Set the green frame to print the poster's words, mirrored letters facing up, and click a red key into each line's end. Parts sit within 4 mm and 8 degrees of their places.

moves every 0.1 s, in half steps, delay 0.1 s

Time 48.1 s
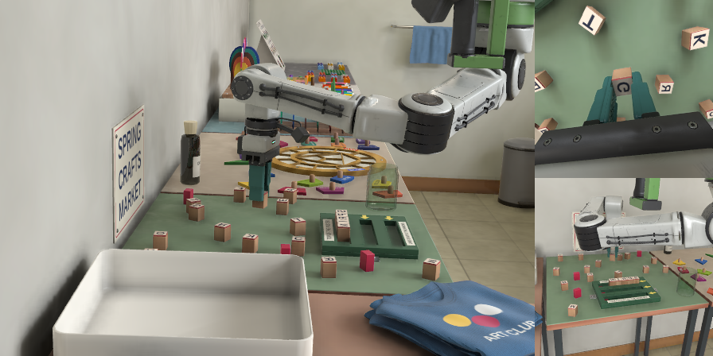C514 R500606650499600500478500402024e571559613

R582498463502396499500e580496459
R583500460500396500500e583500464
R581504461502396499500e584488466
R582506463502396499500e589494470
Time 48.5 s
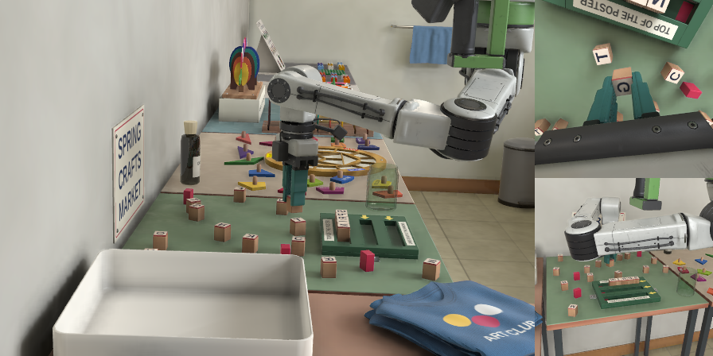C514 R518606642499600500552500414024e588559605

R582508463502398499500e589512479
R577512465500402500500e582522488
R571512467499410498500e579522491
R552510474501434497500e558502494
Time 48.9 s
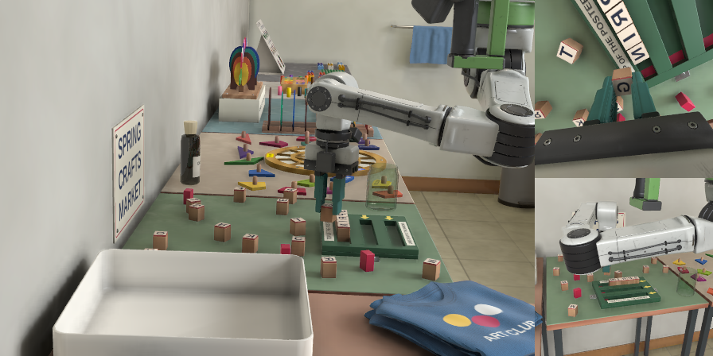C514 R534609635499600500596501471024e607560600

R533506485502458499500e537480493
R515504494500480500500e518480495
hold
R500500500
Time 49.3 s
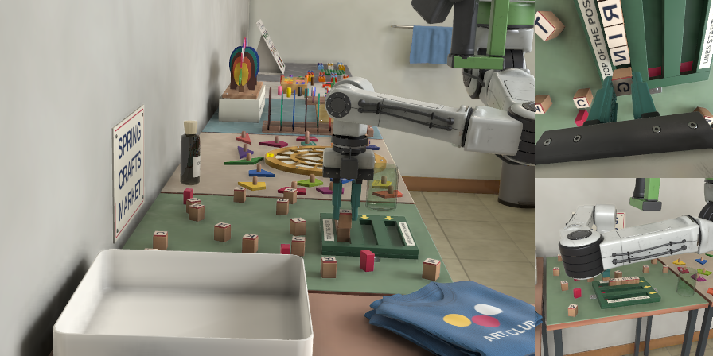C514 R540610632500600500600500498024e616559599

hold
hold
R500516500
R500532500
R500536500
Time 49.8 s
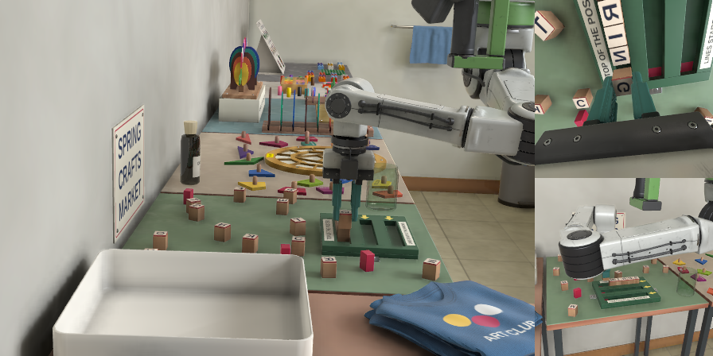C514 R540611632500600500600500497024e616560599

R501530502
R501524502
R500516504
R500508504
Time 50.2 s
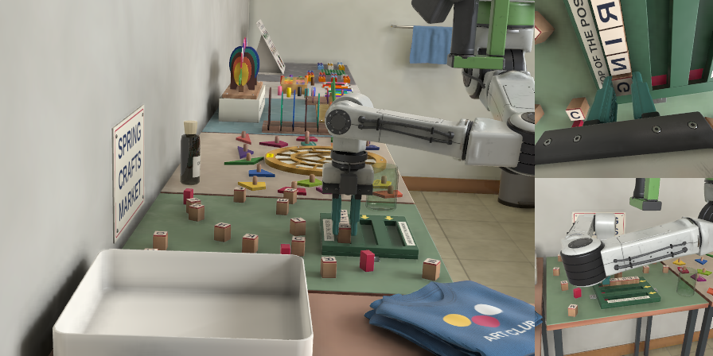C514 R540618632500600500600500497024e617564600

hold
hold
R500500500500500500511
hold
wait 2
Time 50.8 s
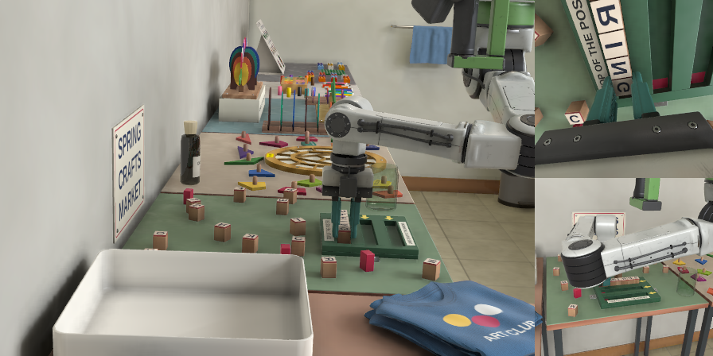C514 R540619632500600500600500497024e617565600

hold
hold
hold
hold
R500482500
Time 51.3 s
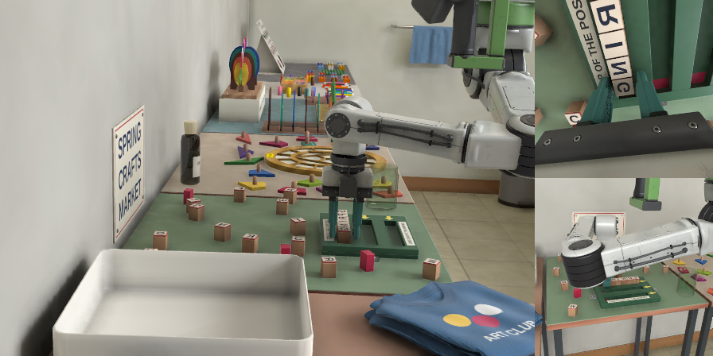C514 R540619632500600500600500497035e617565600

R500466500
R500464500500504500500e495476496
R495476498500510500500e491474496
R484486491500532500500
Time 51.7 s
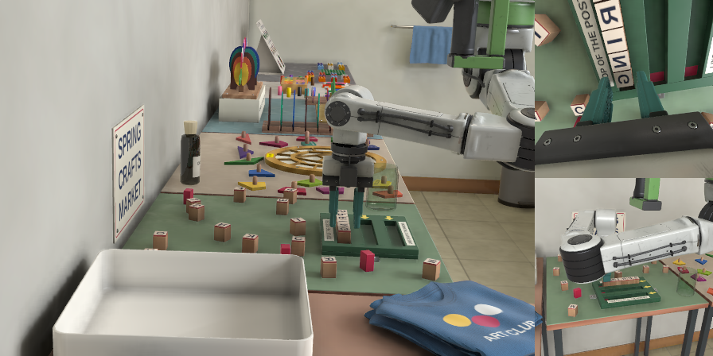C514 R540613632500600500600500495035e616562599

R472494486500558500500
R460498481500586500500
R453500475500604500500e464480501
R449504473500612500500e458476502
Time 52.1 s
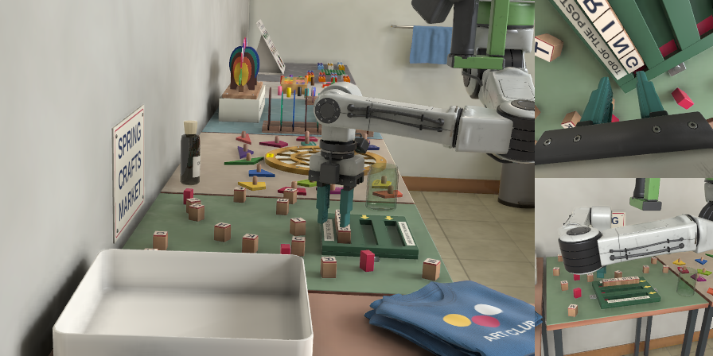C514 R534612629500600500586500449035e612558599

R447506474500614500500
R450508475498610501500
R454506475498600501500
R465506482500576500500
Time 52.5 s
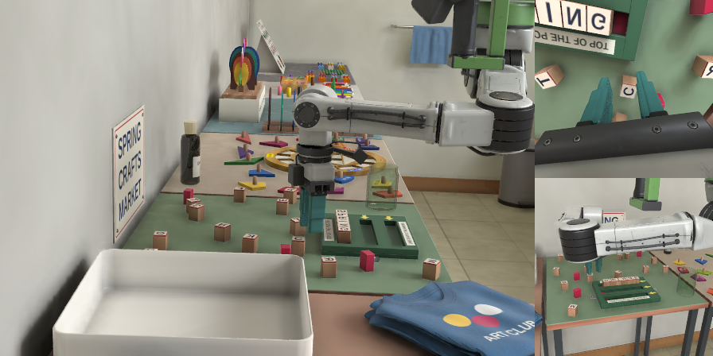C514 R523613623500600500523500403035e603555600

R478504489500548500500
R491502496498522501500
R497500499498508501500
R500500500
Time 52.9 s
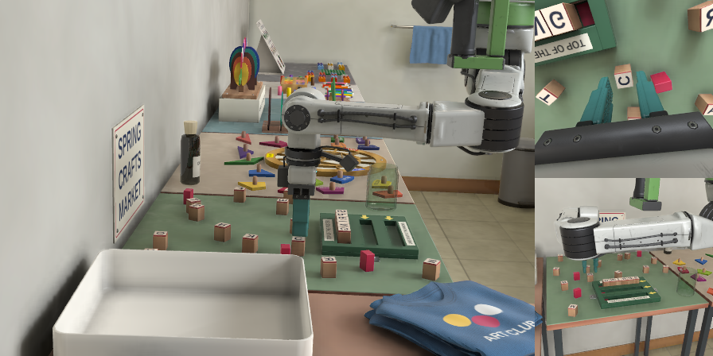C514 R519614621500600500493500400035e599555601

hold
hold
R500514500
R500528500
R501532502
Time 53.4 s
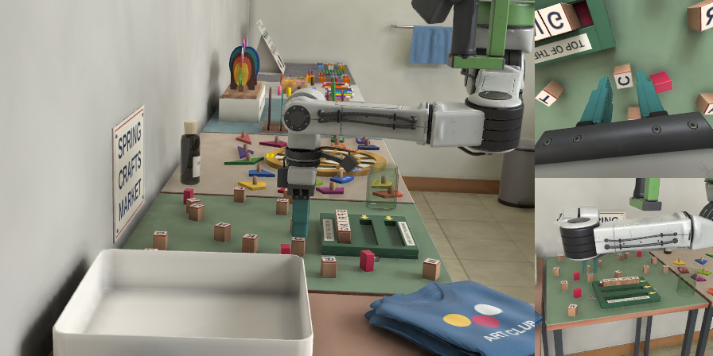C514 R519615621500600500492500400035e599555601

R503524501
R502514499
hold
hold
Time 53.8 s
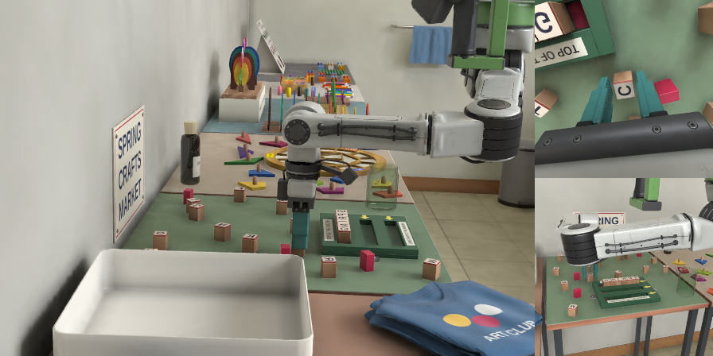C514 R519621621500600500492500400035e599559601

R500498500500500500465
R500500500
hold
hold
hold
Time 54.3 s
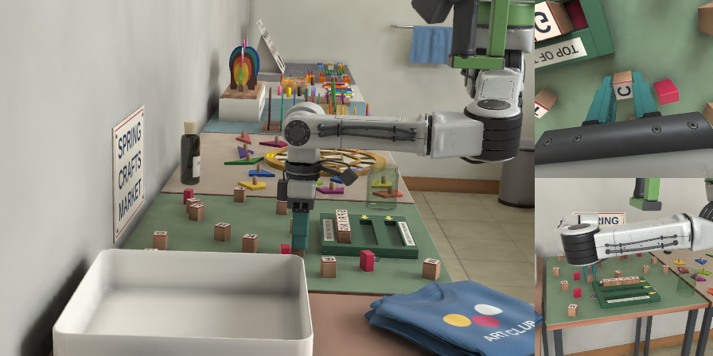C514 R519621621500600500492500400025e599559601

hold
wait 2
R509474513500512500500
R521450527500526500500
R542442548500550500500
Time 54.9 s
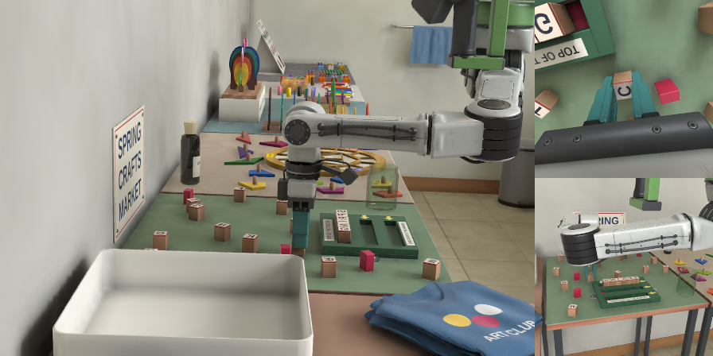C514 R519619622500600500489500401024e599558601

R559454568502572499500e532490492
R571464582502586499500e535496493
R575474589502592499500e527492495
R578488590500596500500e520490496
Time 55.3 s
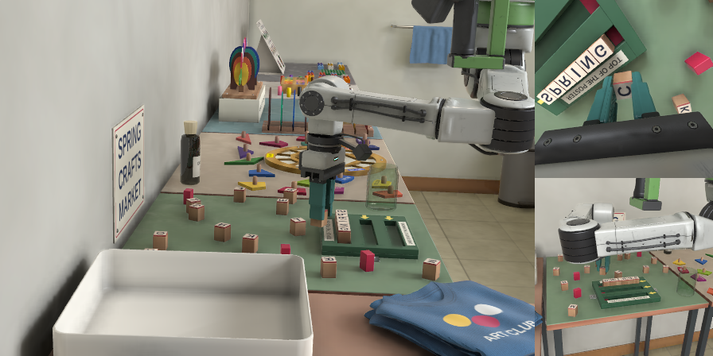C514 R531609635499600500445500416024e605555599

R578500590501596497500
R573508585501590497500
R567510578502582499500
R550510559502562499500
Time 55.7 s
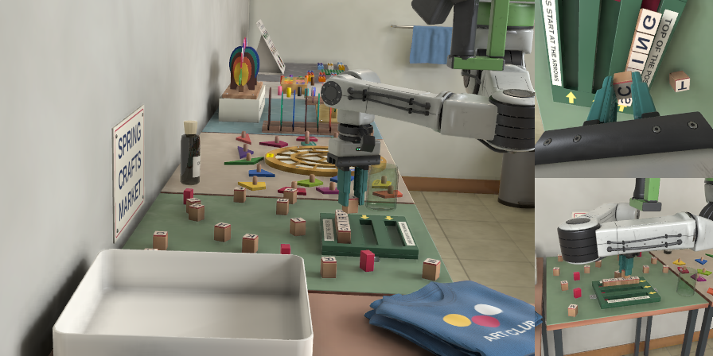C514 R547608653500600500405500470024e608554599

R533508539500540500500
R515504519500518500500
hold
R500500500502500499500
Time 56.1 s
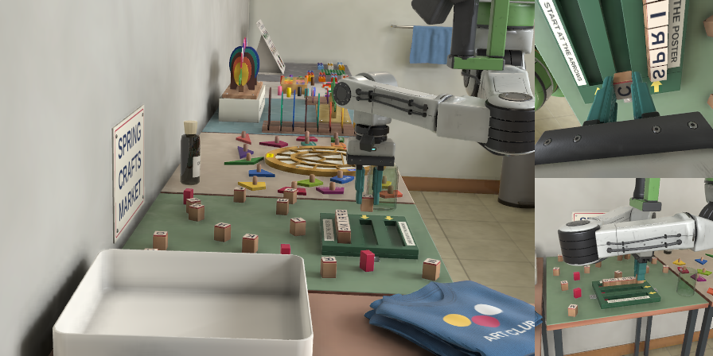C514 R554610662500600500400500502024e607555599

hold
hold
R500516500e499502503
R500532500
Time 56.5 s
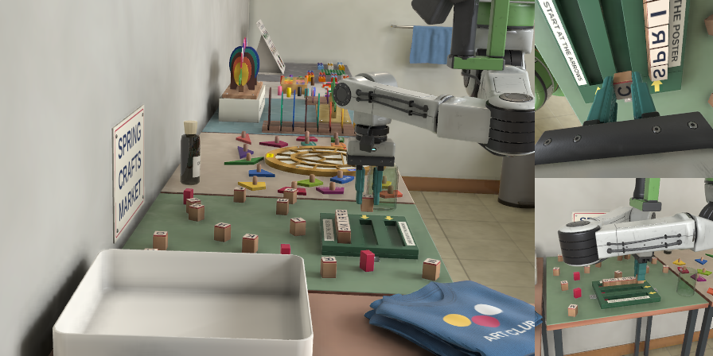C514 R554610662500600500400500502024e607555599

R500536500
R500530500
R501522502
R500518504
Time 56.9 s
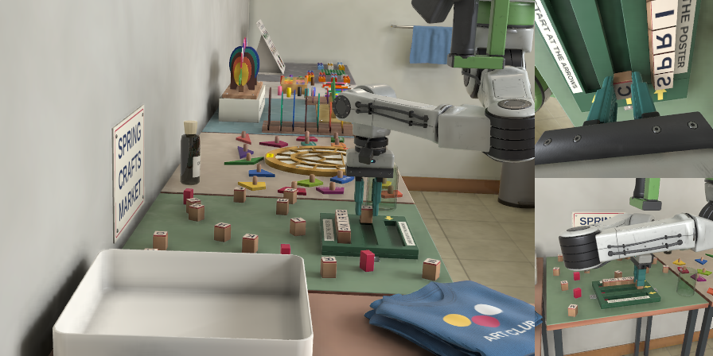C514 R554617662500600500400500502024e608558600

hold
R501502502
hold
hold
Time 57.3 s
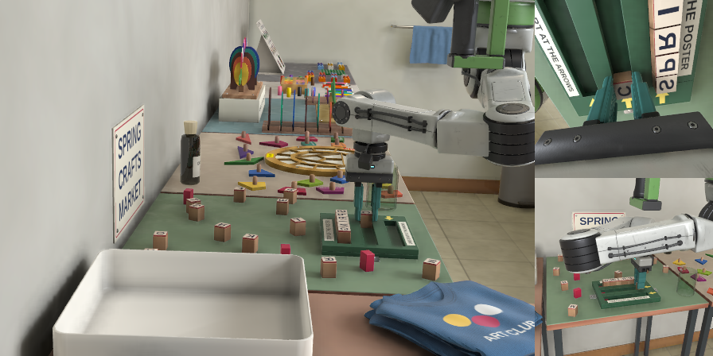C514 R554619663500600500400500502024e608560600

hold
R500500500500500500511
hold
hold
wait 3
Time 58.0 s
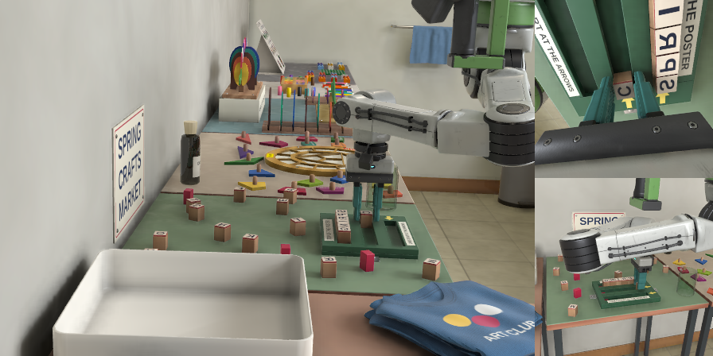C514 R554619663500600500400500502034e608560600

hold
hold
R500480500
R500460500
R497458499
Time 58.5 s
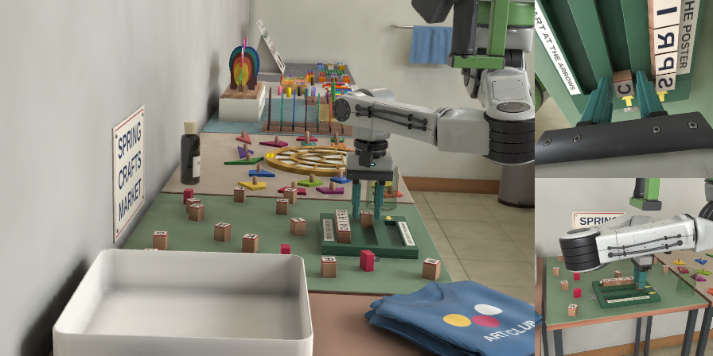C514 R554616663500600500400500502035e608559600

R489470497500496500500
R465482489500484500500
R439490480500472500500
R411496470500460500500e452510512
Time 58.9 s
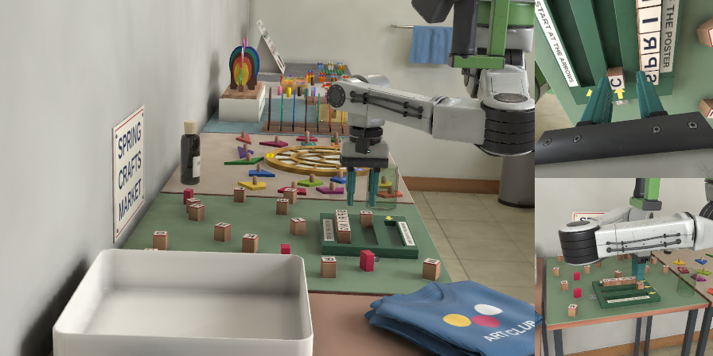C514 R549611661500600500400500495035e605556600

R392498465500452500500e442512515
R384500462500450500500
R383500461498448501500
R382502459498448501500
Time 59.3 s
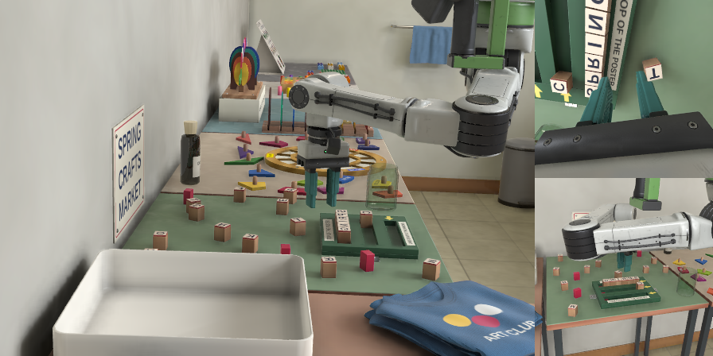C514 R527610654501600501408501461035e594557603

R382502462498448501500
R382506462498446501500e428496534
R382510462499448503500e423490539
R388514460499450503500
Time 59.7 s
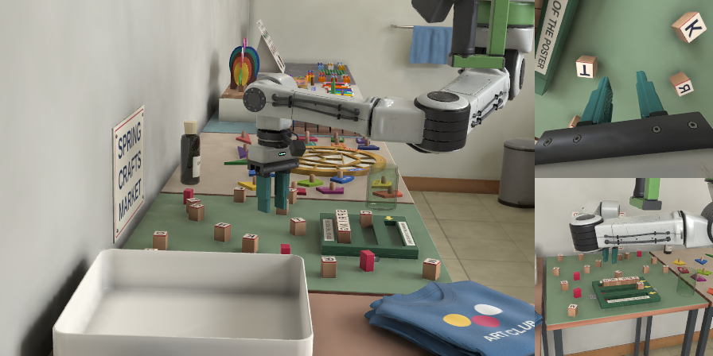C514 R502611645501600500429501429035e578557609

R398516466499454503500
R425512475499466503500
R453508484498478501500
R477504492
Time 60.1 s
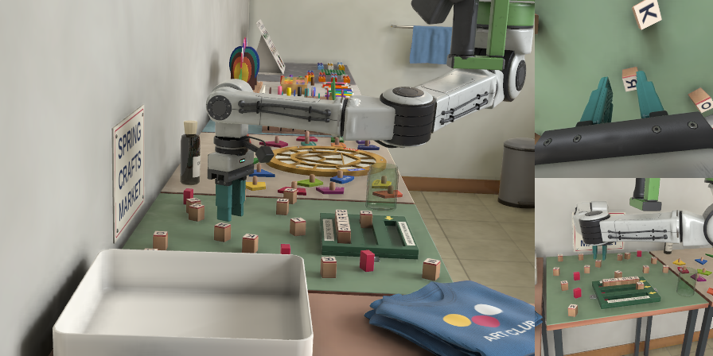C514 R483614639501600501453501412035e564557618

R492502498
hold
hold
R500514500
R500528500
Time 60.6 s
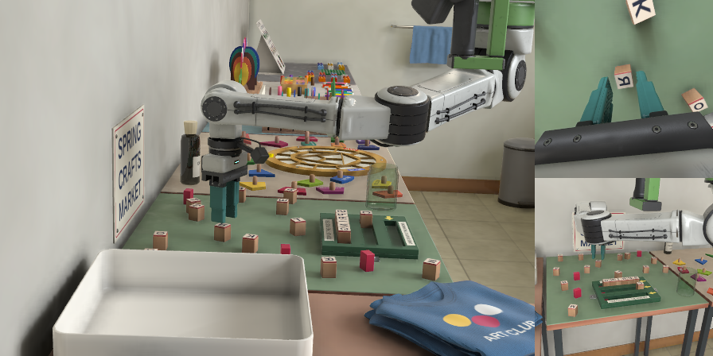C514 R481614638500600500455500411035e562557620

R500532500
R500524500
R500514500
hold
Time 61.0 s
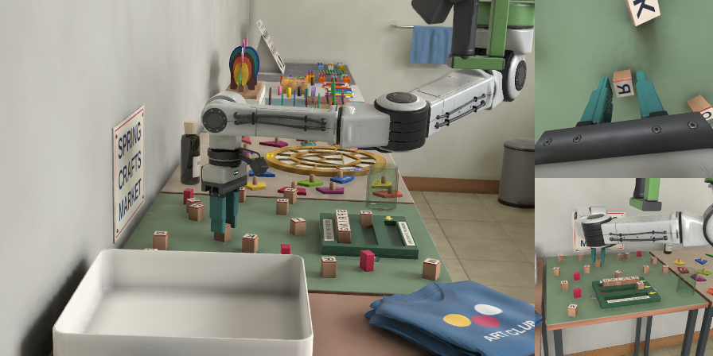C514 R481620638500600500455500411035e562560620

hold
R500498500500500500465
hold
R500500500
hold
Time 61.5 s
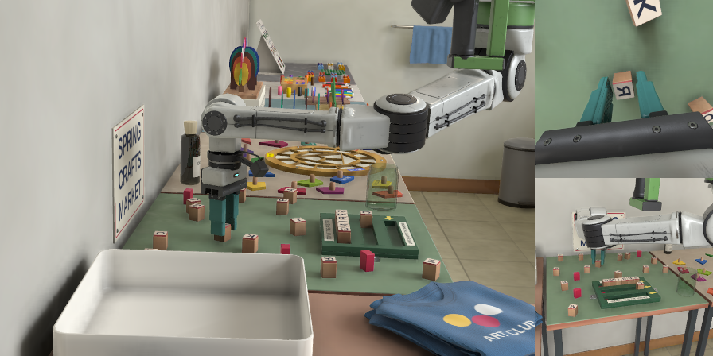C514 R481621638500600500455500411032e562560620

hold
hold
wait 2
R516474505500506500500e513482486
R537448510500516500500e526470472
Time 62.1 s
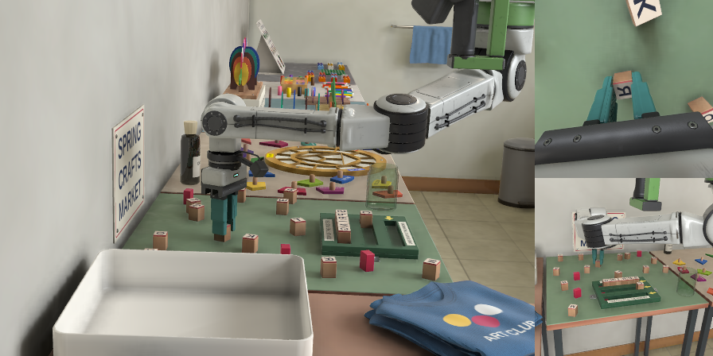C514 R481621638500600500455500411024e562560620

R570440517500530500500e551472456
R597452525500544500500e568484450
R617462528502552499500e583494448
R627472529501556497500e586496454
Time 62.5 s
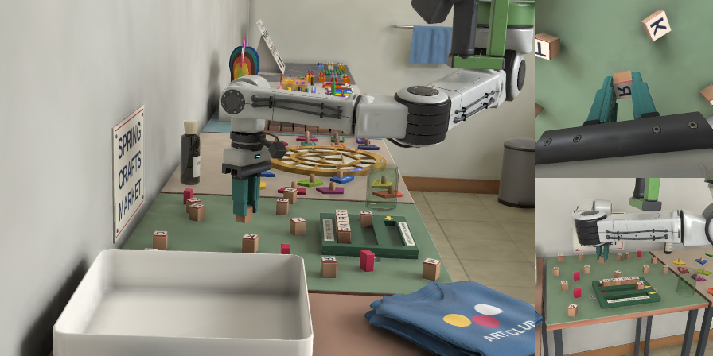C514 R495610642499600499437499422024e572555612

R631482532501556497500e586500461
R631492532501558497500e586500465
R631502532502558499500e589504470
R628508531502558499500
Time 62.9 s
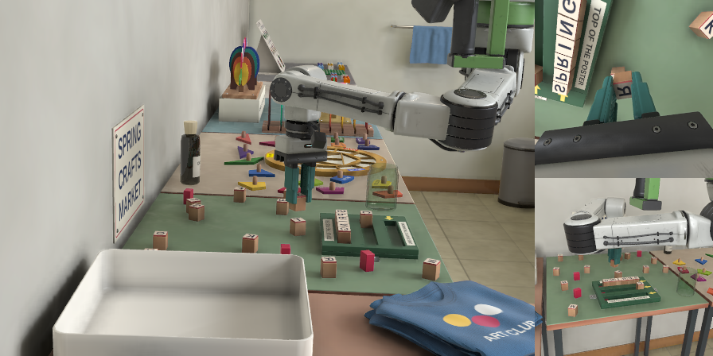C514 R521606648499600499411499454024e590555603

R624512531501554497500
R613514528501550497500
R584512521501538497500
R552508513502524499500
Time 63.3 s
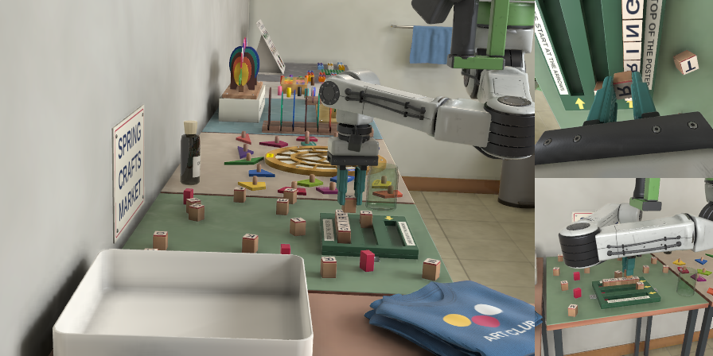C514 R547609654499600500400499491024e608557599

R524504507500512500500
hold
hold
hold
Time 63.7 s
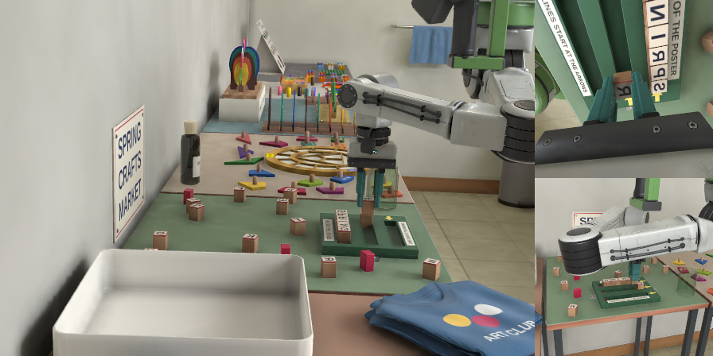C514 R554610656500600500400500503024e613558599

R500516500
R500534500
R500536500
R500530500e504510503
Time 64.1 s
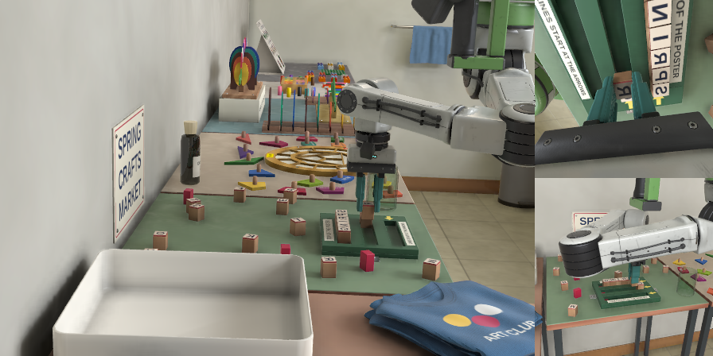C514 R554613656500600500400500503024e614560599

R501522502
R502516504
R499508503
hold
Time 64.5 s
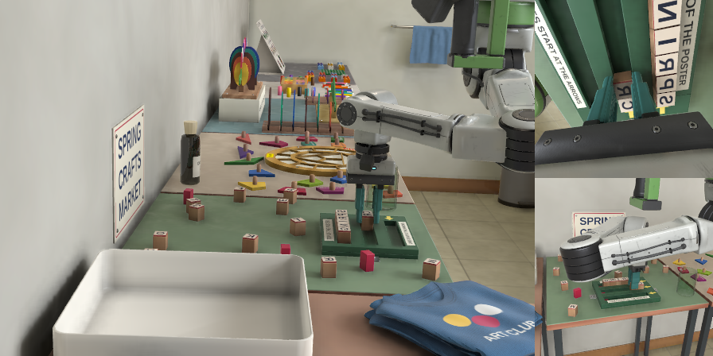C514 R554619657500600500400500502024e614563600

hold
hold
R501500502500500500511
hold
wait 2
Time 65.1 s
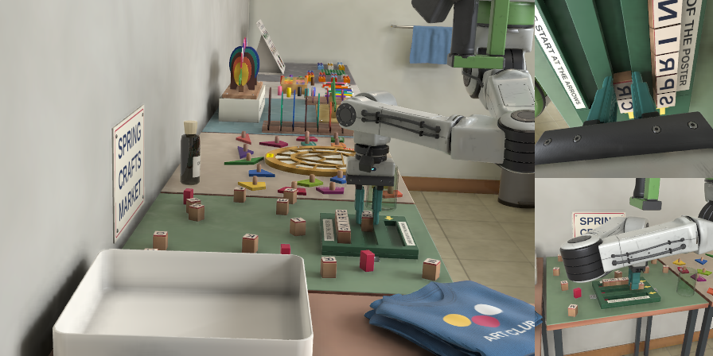C514 R554619657500600500400500502024e614563600

hold
R500500500
hold
hold
R500480500
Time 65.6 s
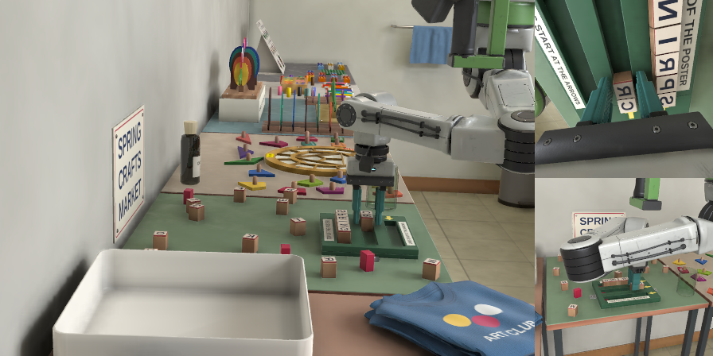C514 R554619657500600500400500502035e614563600

R500462500
R499460503
R494470510500502500500
R477480533500506500500
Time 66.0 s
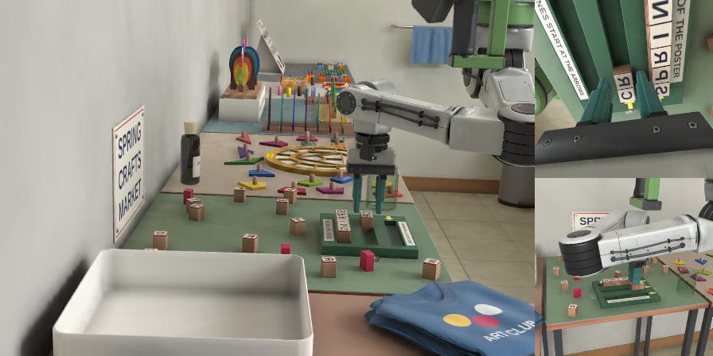C514 R554612657500600500400500503035e613560599

R460490556500510500500
R442496581500514500500
R431498601500516500500
R426502611500518500500e351496560
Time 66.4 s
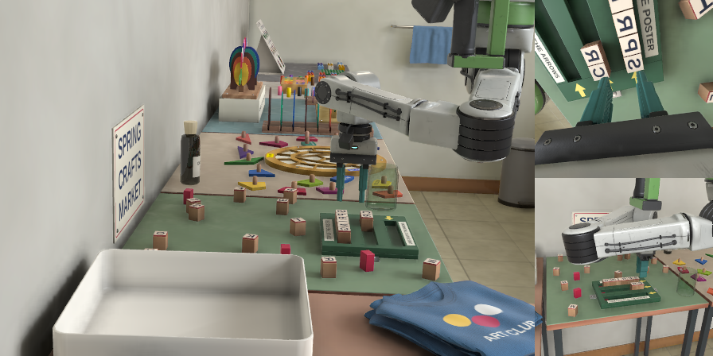C514 R544610671500600500401500511035e596559602

R425502609500518500500
R425506609500520500500
R425510609501520502500
R427512605501518502500
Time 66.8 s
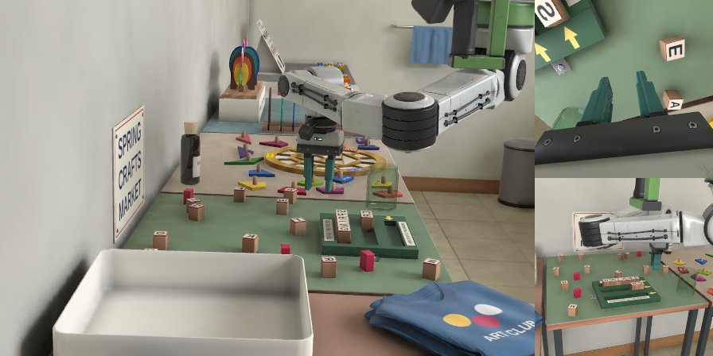C514 R528611694501600499403501525035e565559617

R435514594501516502500
R451512569501512502500
R468508542501508502500e469496539
R485504519
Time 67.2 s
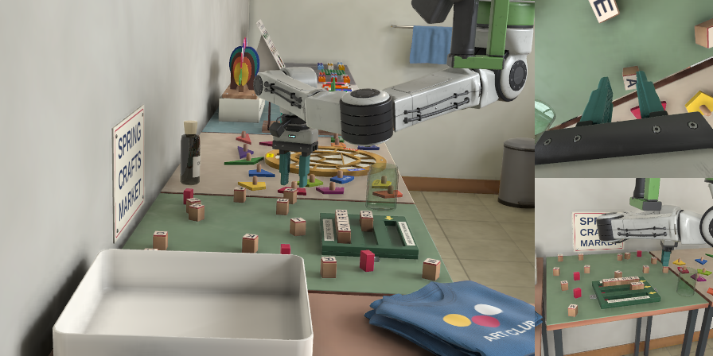C514 R516614711500600500406500535035e548560635

hold
R500500500
hold
hold
R500514500
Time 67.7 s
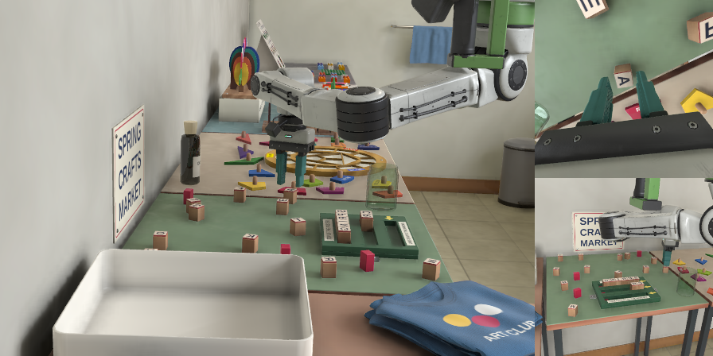C514 R515614713500600500406500535035e546560637

R500528500
R499532498
R501524497
R502514499
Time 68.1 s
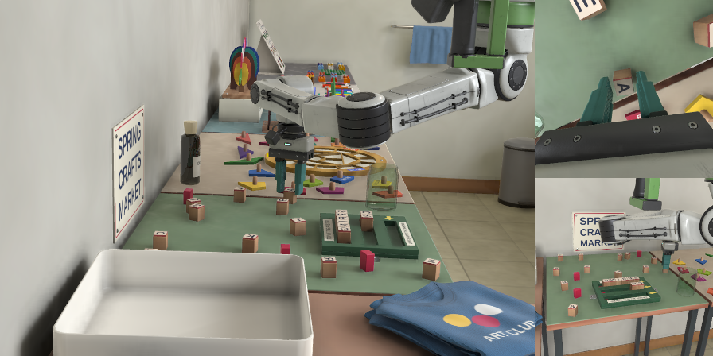C514 R515620713500600500406500535035e547562637

hold
hold
R500498500500500500465
R500500500
hold
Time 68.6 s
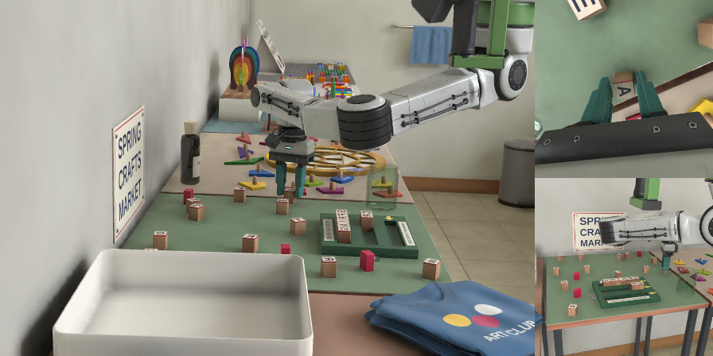C514 R515621713500600500406500535035e547563637

hold
hold
hold
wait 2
R509474486500498500500
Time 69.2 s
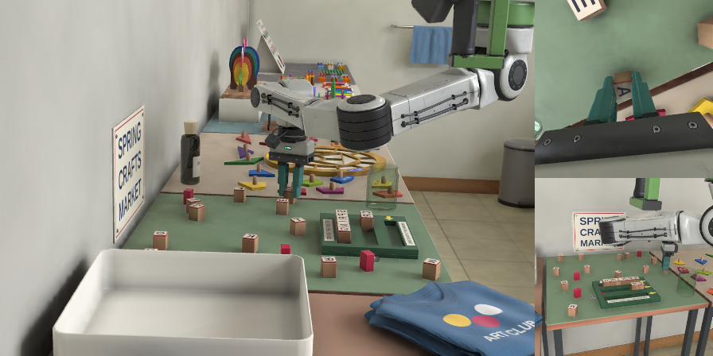C514 R515621713500600500406500535024e547563637

R520448469500494500500
R538442439500490500500e539470442
R552452415502488499500e565474422
R563462398501486497500e586480411
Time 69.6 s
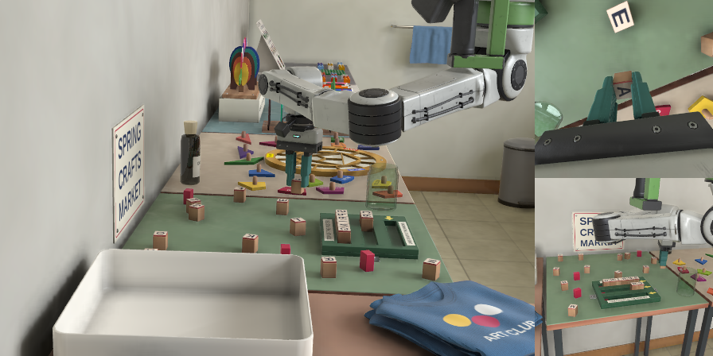C514 R520612704499600500405499530024e552559630

R566470391499484498500
R570482390499482498500
R570492390499482498500
R570502390499482498500
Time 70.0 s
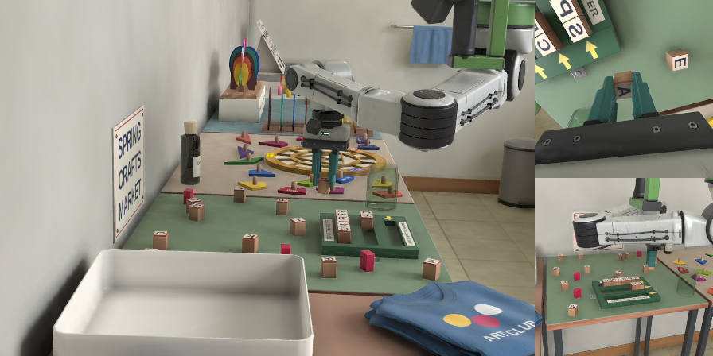C514 R534606681500600500402500519024e573557612

R570510390500484500500e648502445
R566514394500484500500
R560512404499486498500
R543510429499490498500
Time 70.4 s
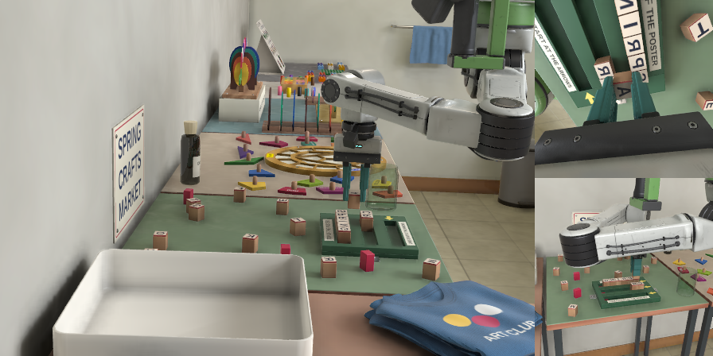C514 R549609658500600501400500507024e603558600

R528508455500494500500
R512504480500496500500
R503500494
hold
